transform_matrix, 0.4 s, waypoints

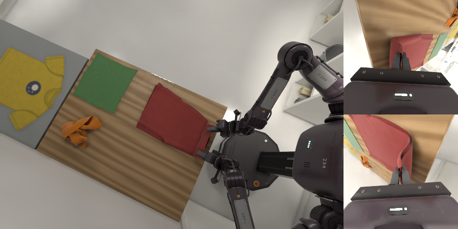R 516 -15 939, 66 21 -73, -75 10 -65, 7. L 533 120 939, 64 -14 -75, 75 -10 65, 5. Base. Camera 679 170 2011, 5 -19 -98, -95 -30 0
right matrix: 0.063 -0.752 0.656 0.516 -0.973 0.099 0.208 -0.015 -0.221 -0.651 -0.726 0.939; gripper: 0.007
left matrix: 0.164 0.750 0.640 0.533 0.985 -0.095 -0.141 0.120 -0.045 0.654 -0.755 0.939; gripper: 0.005
base: 0.000 0.000 0.000

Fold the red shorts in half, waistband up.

right matrix: 0.023 -0.836 0.548 0.553 -0.972 0.110 0.208 -0.020 -0.235 -0.537 -0.810 0.975; gripper: 0.008
left matrix: 0.157 0.838 0.523 0.570 0.986 -0.108 -0.124 0.116 -0.048 0.536 -0.843 0.974; gripper: 0.002
